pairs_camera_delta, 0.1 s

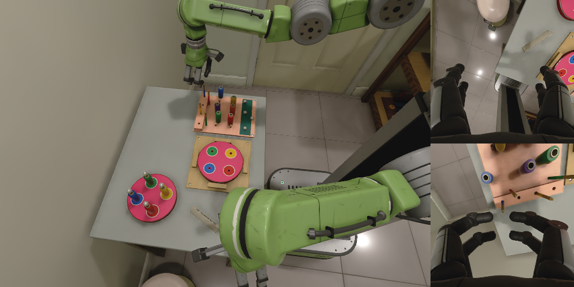R -58 -233 837, 0 51 86, -36 80 -48, 24, tips 18 -21 130, 18 19 130, -18 19 130, -18 -19 130. L 52 223 486, 1 51 86, -26 -83 50, 126, tips 18 74 147, 18 -74 147, -18 -74 147, -18 74 147. Base. Camera 696, -1 -51 -86

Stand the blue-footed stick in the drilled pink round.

R: position x=+0 y=+3 z=+4 grip=+2 thumb thumb_x=+0 thumb_y=+0 thumb_z=+1 index index_x=+0 index_y=+3 index_z=+1 middle middle_x=+0 middle_y=+3 middle_z=+1 ring ring_x=+0 ring_y=-3 ring_z=+1 | L: position x=+0 y=+0 z=+0 | base forward=+0 left=+0 turn_left=+0.0
